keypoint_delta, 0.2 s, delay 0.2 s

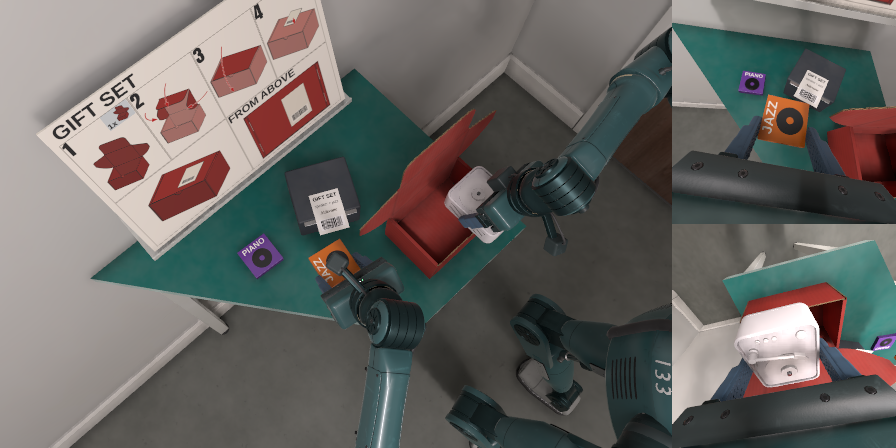R 239 874 338, -24 94 25, -73 0 -68, 83. L -3 895 227, -35 77 54, 84 0 54, 61. Base. Camera 1045, -1 94 33, 100 1 0

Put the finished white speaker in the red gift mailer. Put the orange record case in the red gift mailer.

R468519507489499492509499510 L500500500493499495509499505 B500500500
